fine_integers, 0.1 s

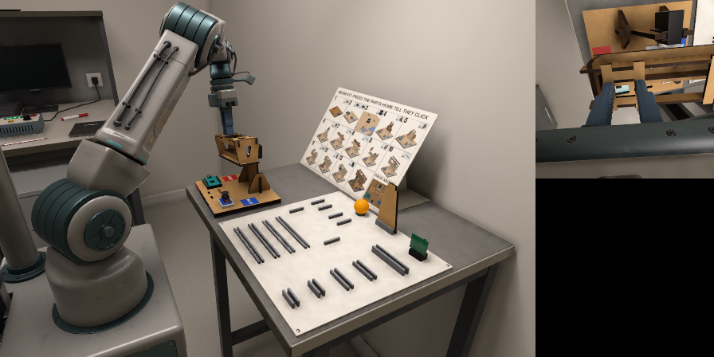R 448 428 1044, 0 -21 -98, -2 -98 21, 26. Base. Camera 123 -554 1370, 38 82 -43, 90 -43 -1
44846,42781,104435,29315,-306,28,2579,0,0,0

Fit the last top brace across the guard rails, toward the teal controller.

44894,42841,104818,29314,-433,14,2579,-1,0,-1
